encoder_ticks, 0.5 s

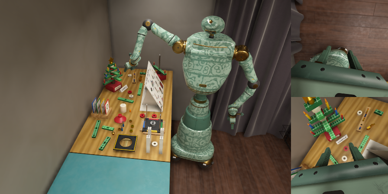R joints 13 124 -70 114 -126 64 129, 88 -686 1058, -37 -49 -79, -79 61 -1, 59. L joints -6 36 -73 66 13 -46 -2, 26 339 580, -4 19 -98, 100 2 -4, 54. Torso joints 437. Base. Camera 1727 -23 1954, -79 -24 -56, -29 96 0
2195,3455,1257,3345,609,2772,3515,59,1979,2463,1215,2795,2200,1524,2026,54,437,0,0,2048

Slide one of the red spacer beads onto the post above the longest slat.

2132,3181,1278,3092,595,2901,3601,59,1979,2463,1215,2795,2199,1524,2027,54,437,0,0,2048
